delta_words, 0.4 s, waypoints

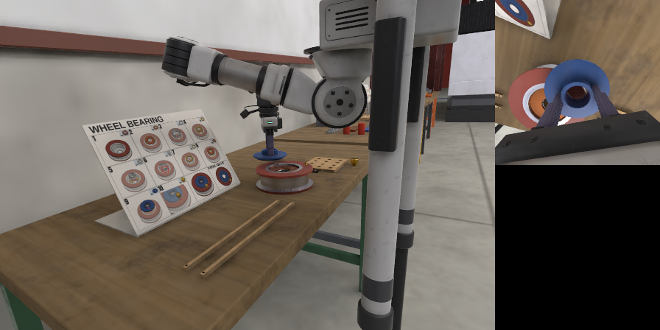R 64 219 1011, -1 100 1, -2 -1 100, 55. Base. Camera 324, -2 25 97, 100 7 0

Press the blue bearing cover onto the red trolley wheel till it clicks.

R right 37 down 5 near 75 cw 8 close 10
